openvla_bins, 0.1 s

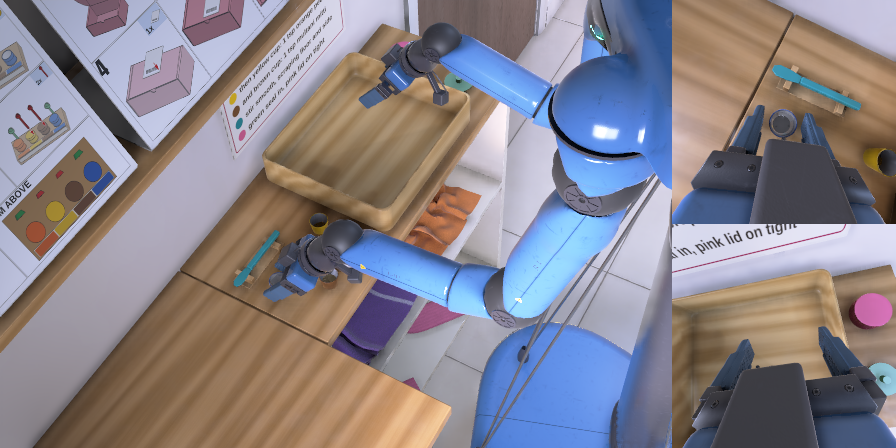R 90 -284 2018, -47 22 86, 53 -70 47, 94. L -108 106 1860, -54 34 77, 29 -78 55, 54. Base. Camera 1554, -10 -60 -79

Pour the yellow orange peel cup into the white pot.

128 128 128 128 128 128 255 130 126 122 128 128 128 148 128 128 128
